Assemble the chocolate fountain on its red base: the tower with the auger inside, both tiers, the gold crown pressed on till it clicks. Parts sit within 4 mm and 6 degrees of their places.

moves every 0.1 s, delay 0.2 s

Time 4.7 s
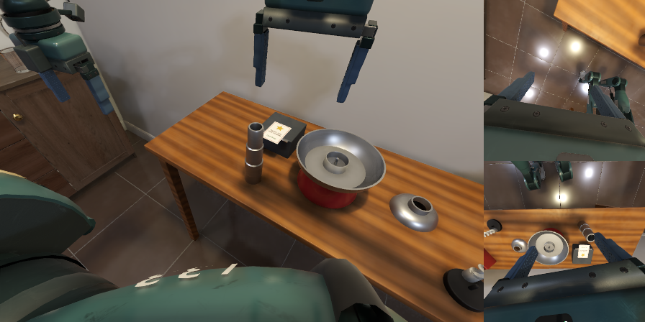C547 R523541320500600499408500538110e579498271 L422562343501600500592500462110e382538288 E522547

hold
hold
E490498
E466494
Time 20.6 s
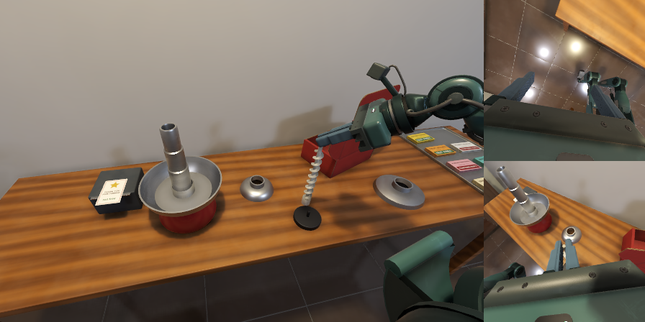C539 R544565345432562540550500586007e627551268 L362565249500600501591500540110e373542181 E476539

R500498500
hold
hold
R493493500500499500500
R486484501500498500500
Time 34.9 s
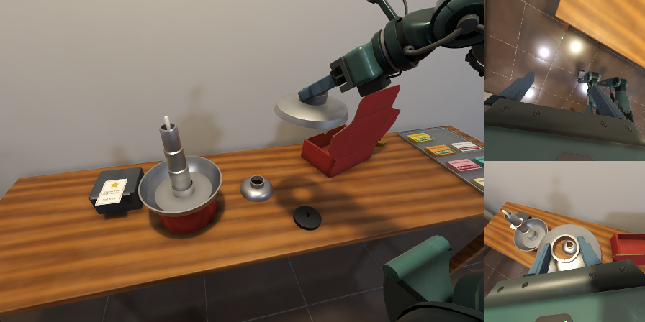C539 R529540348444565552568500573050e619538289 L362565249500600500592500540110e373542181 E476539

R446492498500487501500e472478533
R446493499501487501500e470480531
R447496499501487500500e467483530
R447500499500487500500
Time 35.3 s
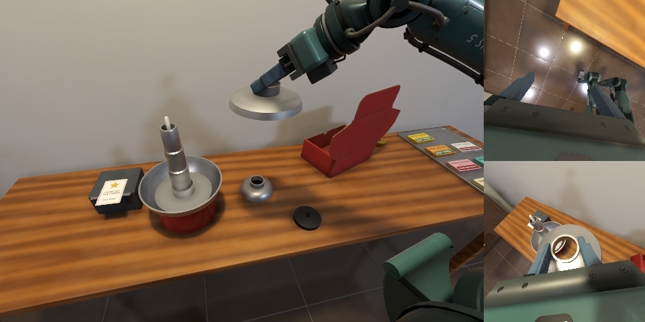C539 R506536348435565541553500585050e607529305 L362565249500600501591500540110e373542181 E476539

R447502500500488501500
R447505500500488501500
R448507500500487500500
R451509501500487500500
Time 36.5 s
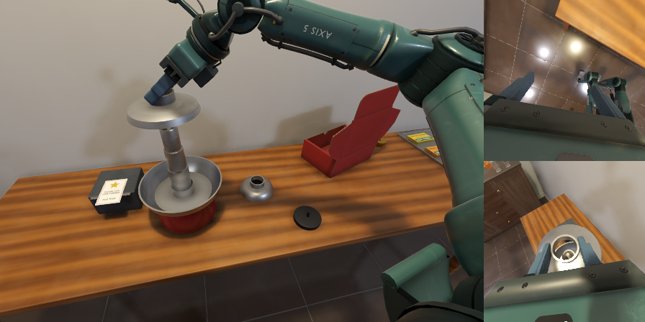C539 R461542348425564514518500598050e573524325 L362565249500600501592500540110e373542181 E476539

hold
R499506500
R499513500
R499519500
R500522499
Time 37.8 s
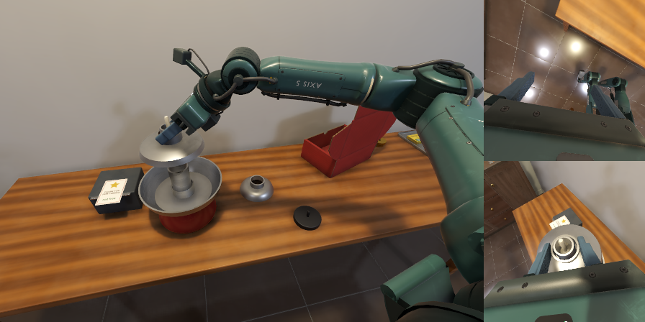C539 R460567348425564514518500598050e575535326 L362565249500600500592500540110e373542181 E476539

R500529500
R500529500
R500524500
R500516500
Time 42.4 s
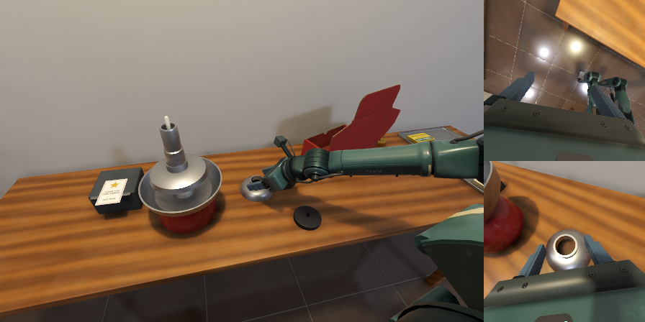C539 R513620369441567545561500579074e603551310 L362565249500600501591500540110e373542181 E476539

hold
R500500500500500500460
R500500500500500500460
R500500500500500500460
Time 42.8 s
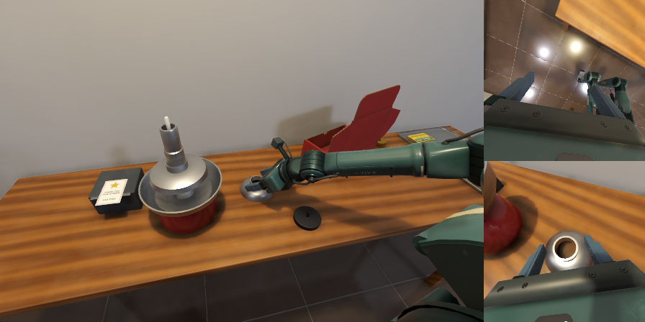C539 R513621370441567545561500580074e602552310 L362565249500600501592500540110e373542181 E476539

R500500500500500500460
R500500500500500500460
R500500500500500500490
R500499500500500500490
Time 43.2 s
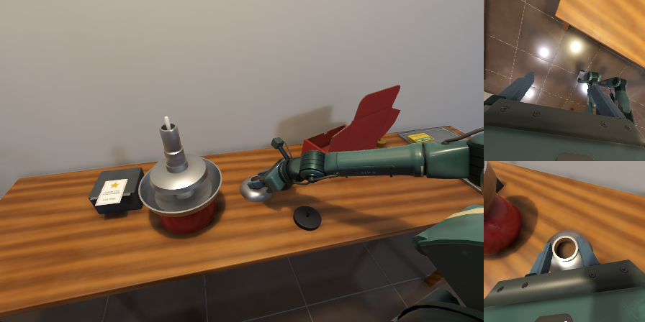C539 R513621370441567545561500580045e602552310 L362565249500600501591500540110e373542181 E476539

R500494500500500500490
R500488500
R500481500
R500477500
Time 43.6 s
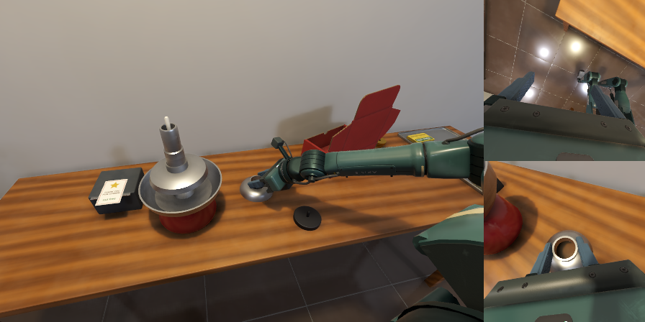C539 R513620370441567545561500579045e603551309 L362565249500600500591500540110e373542181 E476539

R500479500
R500485500
R500492500
hold
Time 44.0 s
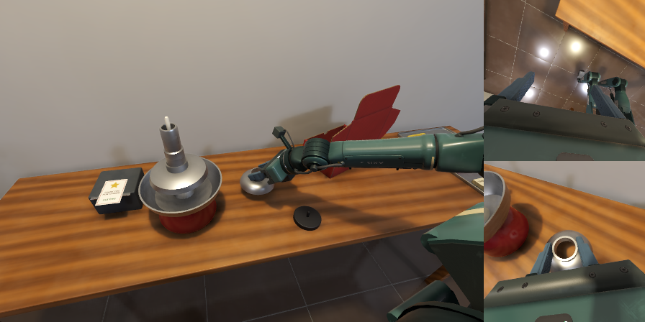C539 R513611370441567545561500580045e605548308 L362565249500600501591500540110e373542181 E476539

hold
R498491499500499500500
R495481498500498500500
R491467497500497500500
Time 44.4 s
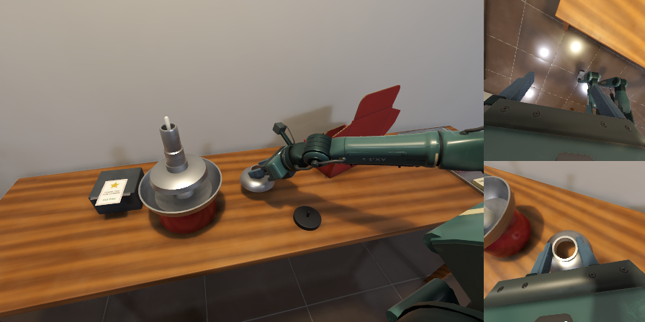C539 R513610370441567545560500580045e605547308 L362565249500600501591500540110e373542181 E476539

R488458495499495500500
R485451494500494500500
R484450493500494500500e497485504 Le500501500
R483449493500493500500e494483505
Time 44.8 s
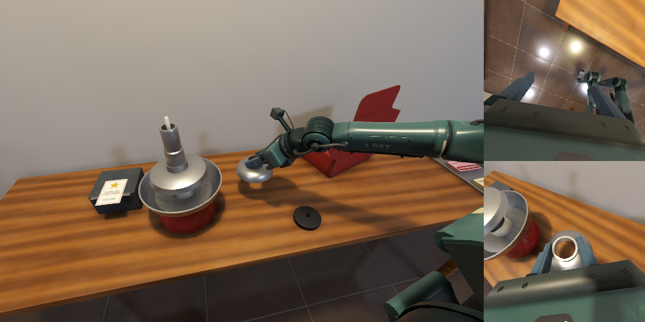C539 R508594368438567541556500583045e605543308 L362565249500600500591500540110e373542181 E476539

R482450493500493500500
R480451493500493500500
R478451492500492500500
R476452491500491501500
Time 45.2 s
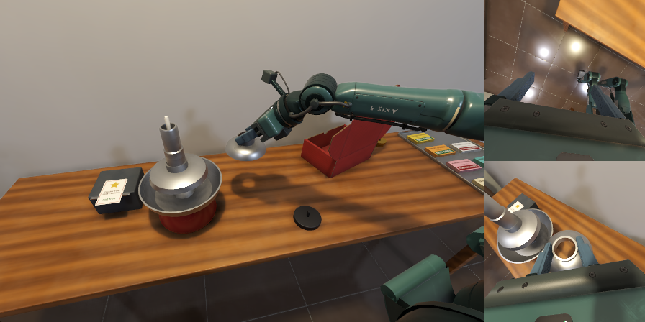C539 R501572365435567535547500588045e602536311 L362565249500600500591500540110e373542181 E476539

R474454490500491501500
R471456489500490500500
R467459487500489500500
R462467484500487500500e468481514
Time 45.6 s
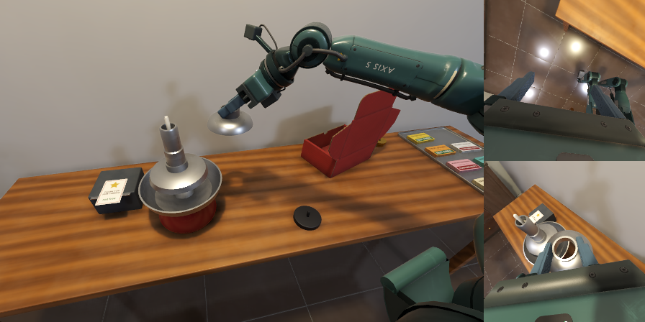C539 R490552361430567526535500594045e593530317 L362565249500600500591500540110e373542181 E476539

R457476481500486500500
R456490480500486500500
R458502480500486501500
R469508485500489501500
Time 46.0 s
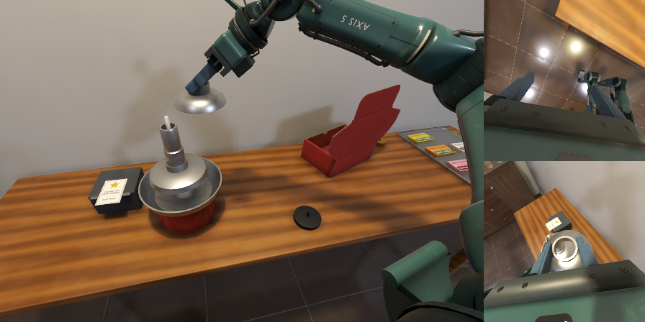C539 R473539354427567511515500599045e578524323 L362565249500600500591500540110e373542181 E476539

R480508490500494500500
R491505495500497500500
hold
hold
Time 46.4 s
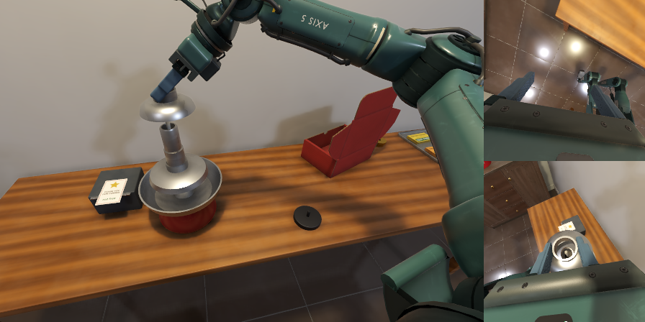C539 R461542348426567501502501600045e570525326 L362565249500600501592500540110e373542181 E476539

hold
hold
R499506500
R499513499
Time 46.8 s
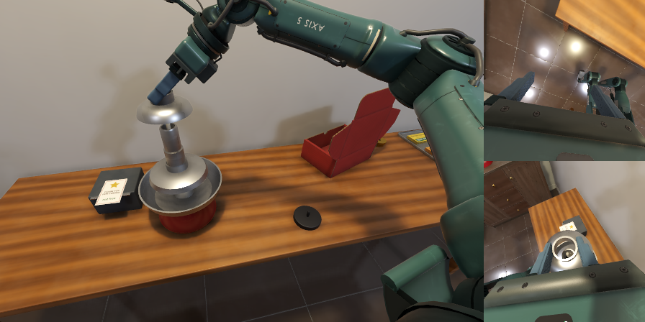C539 R461542348426567500501501600045e570525326 L362565249500600501592500540110e373542181 E476539

R499519499
R500522499
R500525500
R500526500
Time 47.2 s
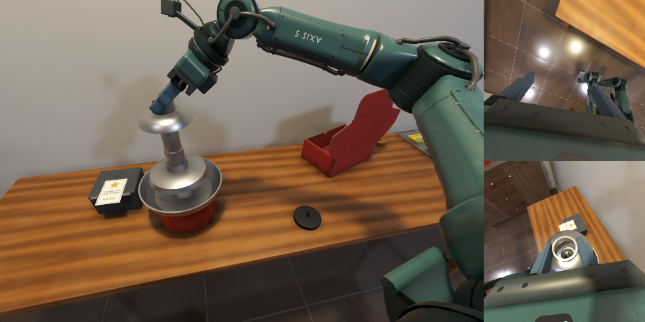C539 R460549348426567501501501600045e571528326 L362565249500600501591500540110e373542181 E476539

R500525500
R500524500
R500526500
R500527501e503509500
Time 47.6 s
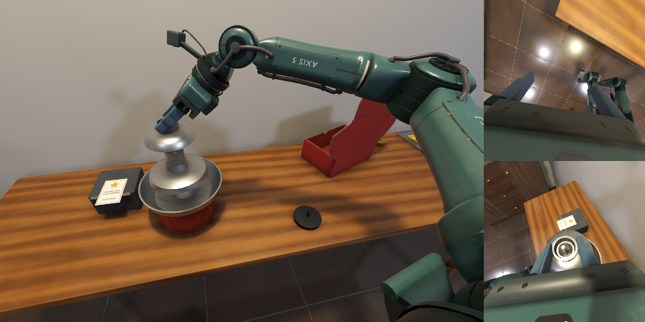C539 R460560348426567501501501600045e572533327 L362565249500600501591500540110e373542181 E476539

R500522501e502506500
R500516500
R500508499
hold
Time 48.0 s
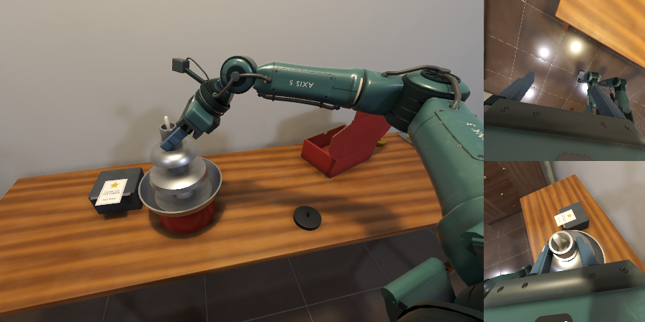C539 R460570348426567501501501600045e573537327 L362565249500600501591500540110e373542181 E476539

hold
R499501500500500500500
R499502500500500500529
hold
hold
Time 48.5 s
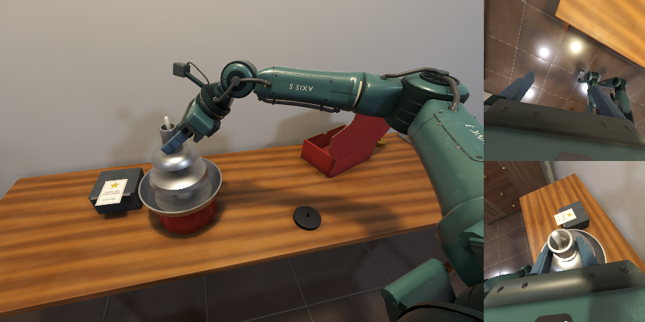C539 R460571348426567501501500600048e573537327 L362565249500600501592500540110e373542181 E476539

hold
hold
hold
R501499500
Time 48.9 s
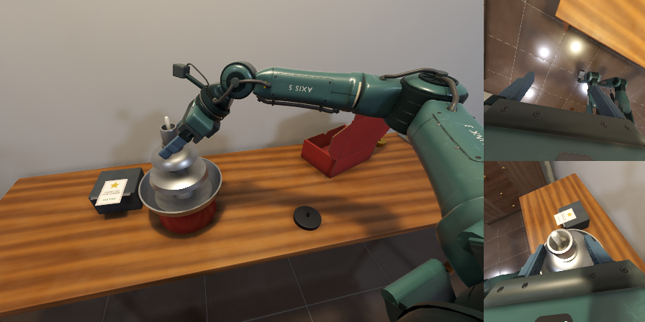C539 R460571348426567501501500600074e573537327 L362565249500600501591500540110e373542181 E476539

R506494500
R513488501
R521481501
R528475500
R534472501
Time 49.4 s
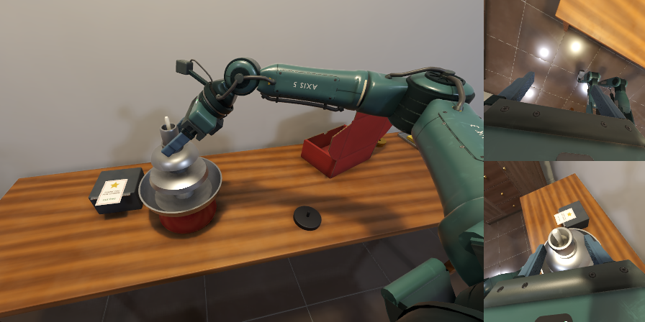C539 R464568348426567501501500600074e578536325 L362565249500600501591500540110e373542181 E476539

R537471503
R538472505
R538473506
R536474506
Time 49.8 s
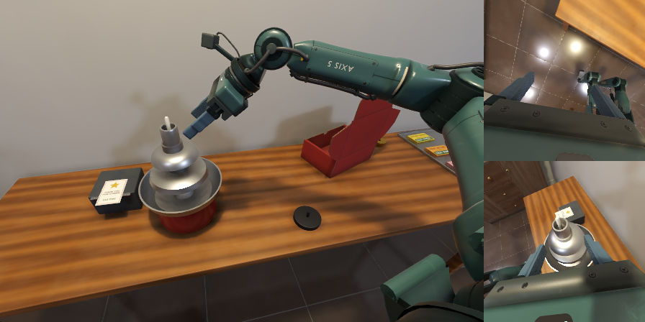C539 R479555349425567501501500600074e589534320 L362565249500600501592500540110e373542181 E476539

R532477505
R524483504
R515488503
R507495502
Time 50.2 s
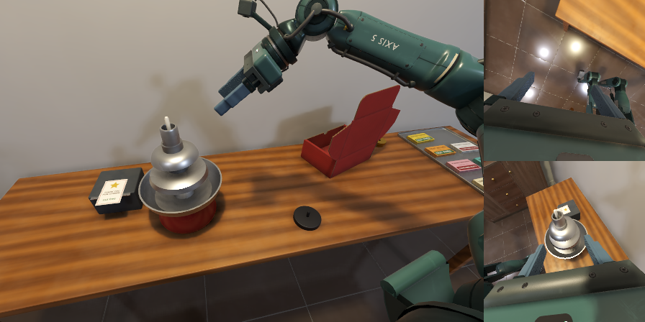C539 R493545351425566501501500600074e596533315 L362565249500600501591500540110e373542181 E476539

hold
hold
hold
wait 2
R499500499
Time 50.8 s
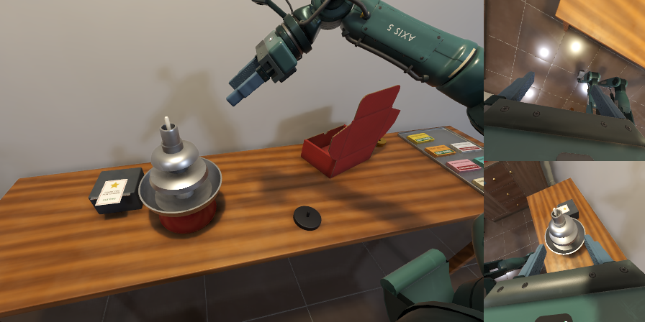C539 R496543351425567500501501600074e597532315 L362565249500600501591500540110e373542181 E476539

hold
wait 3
B500498500
B500495499
B500492498
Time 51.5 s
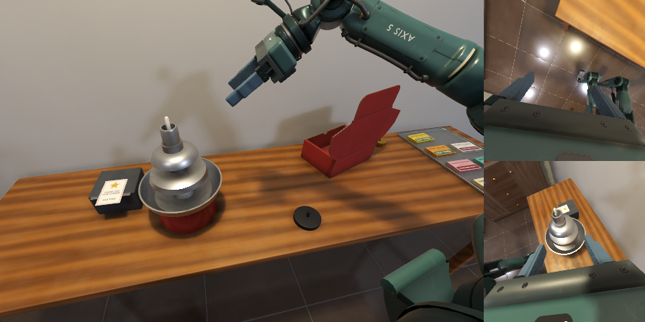C539 R496543351425567501501500600074e597532315 L362565249500600501591500540110e373542181 E476539

B500489497
B501486497
B501483497
B501481496
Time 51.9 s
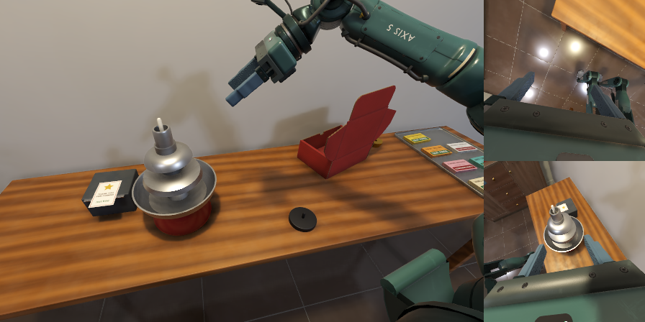C539 R496543351425567501501500600074e596532314 L362565249500600501591500540110e372542181 E476539

B500479495
B500477495
B500475495
B501472494
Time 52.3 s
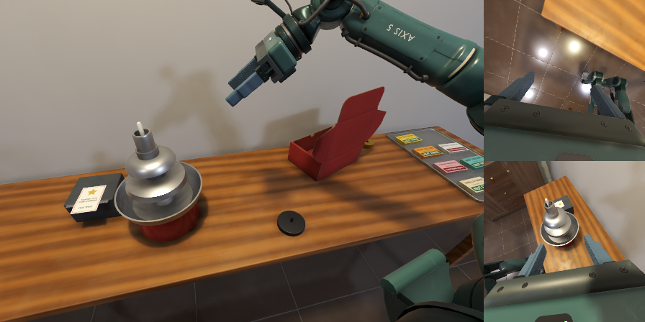C539 R496543351425567501501500600074e597532315 L362565249500600501591500540110e373542181 E476539

B501470493
B501468493
B501467493
B501466493
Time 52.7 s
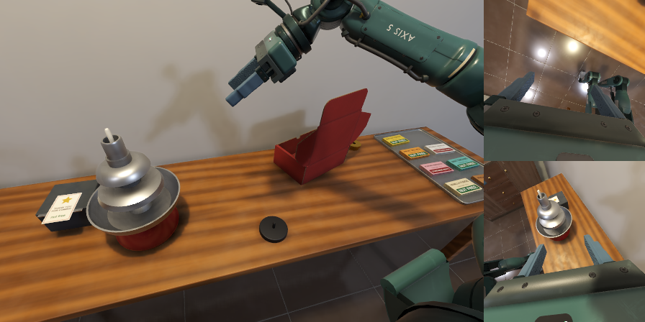C539 R496543351425567500501501600074e597532315 L362565249500600500591500540110e373542181 E476539

B500464492
B500463492
B501462492
B501461492
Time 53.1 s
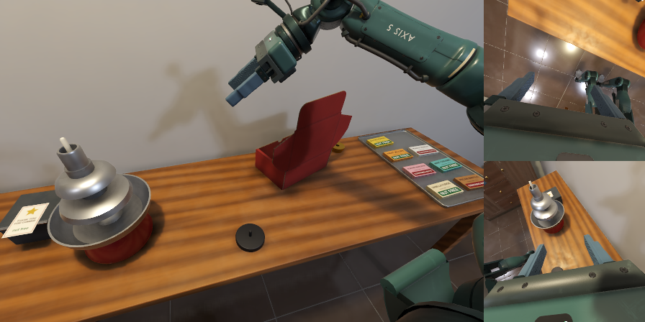C539 R496543351425567501501500600074e597532315 L362565249500600501592500540110e373542181 E476539

B501460491
B501460491
B501460491
B500460492
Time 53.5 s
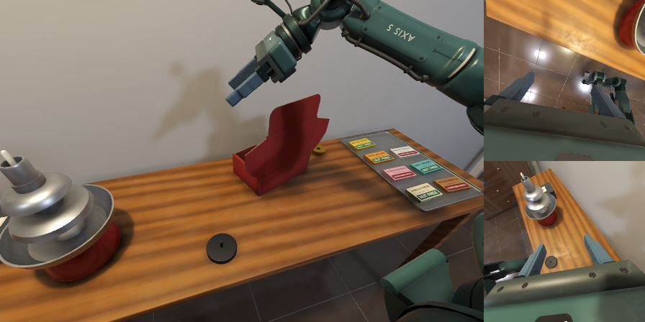C539 R496543351425567500501500600074e597532315 L362565249500600501591500540110e373542181 E476539

B500460492
B501461492
B501461491
B501462491
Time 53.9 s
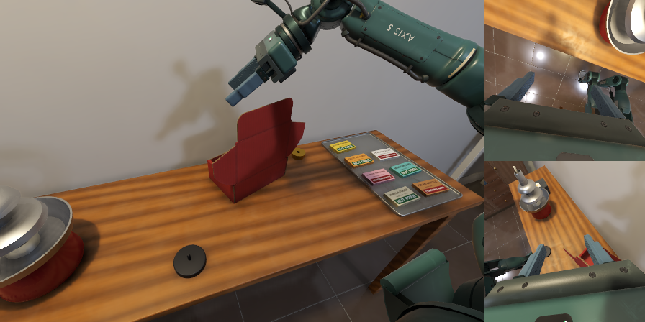C539 R496543351425567500501501600074e595532314 L362565249500600501591500540110e371542180 E476539

B501463492
B501464493
B501465493
B500467493
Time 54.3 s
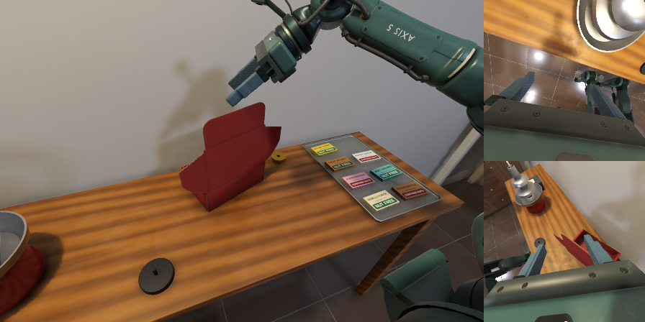C539 R496543351425567500501501600074e597532315 L362565249500600500591500540110e373542181 E476539

B500469493
B501471493
B501472494
B501474495
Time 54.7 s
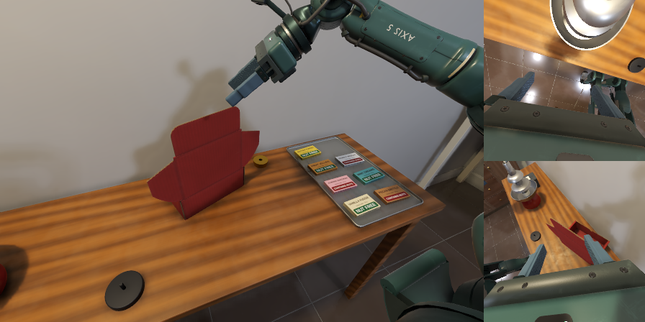C539 R496543351425567501501500600074e597532315 L362565249500600501591500540110e373542181 E476539

B500476495
B500479495
B500482496
B501484497
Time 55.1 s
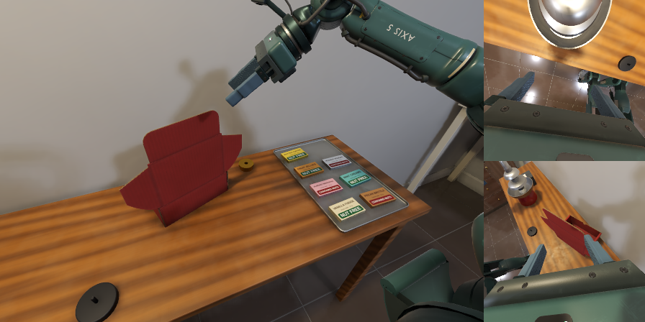C539 R496543351425567500501501600074e597532315 L362565249500600500591500540110e373542181 E476539

B501486497
B500489497
B500492498
B500495499
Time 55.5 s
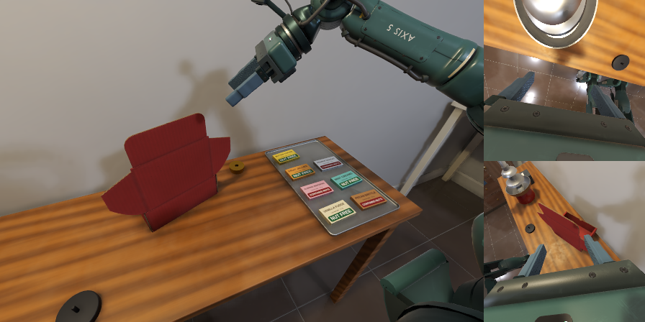C539 R496543351425567500501501600074e597532314 L362565249500600500591500540110e373542181 E476539

hold
hold
hold
R502507507500500498508
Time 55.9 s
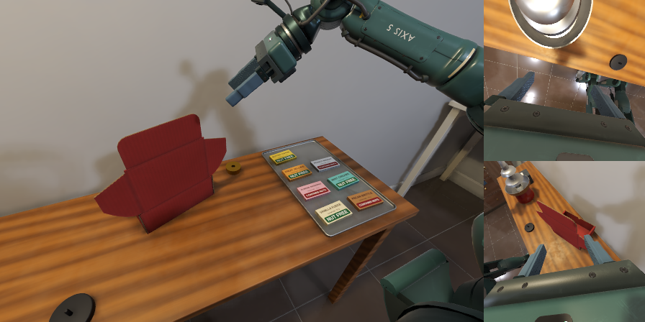C539 R496543351425567500501501600074e597532315 L362565249500600500591500540110e373542181 E476539

R504515516500499495500
R507525525500498491500
R510533532501498488500
R511540534501498486500
